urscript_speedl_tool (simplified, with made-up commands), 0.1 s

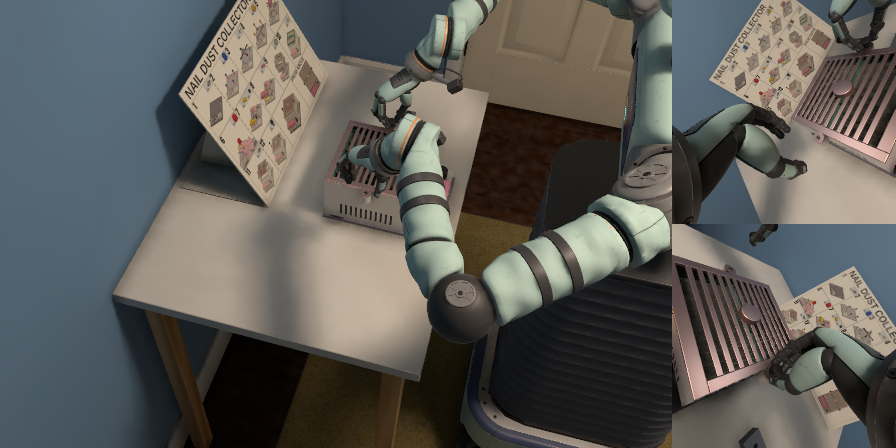R 116 1038 1088, 0 100 1, -98 0 -22, 6, tips 11 28 104, 21 48 106, 5 46 105. L 56 997 881, 0 100 0, 78 0 -62, 45, tips 13 -11 105, 20 -68 106, 6 -68 105. Base. Camera 1166, 1 78 62, 100 -1 0

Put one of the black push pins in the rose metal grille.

right: speedl(in_tool([-0.001, 0.005, 0.000, 0.00, 0.01, 0.06]), a=5)
right: rq_move(255)
right: set_thumb([0.000, 0.000, 0.000])
right: set_index([0.000, 0.000, 0.000])
right: set_middle([0.000, 0.000, 0.000])
left: speedl(in_tool([0.000, 0.000, 0.000, 0.00, 0.00, 0.00]), a=5)
left: rq_move(112)
left: set_thumb([0.000, 0.000, 0.000])
left: set_index([0.000, 0.000, 0.000])
left: set_middle([0.000, 0.000, 0.000])
set_base([0.000, 0.000, 0.00])
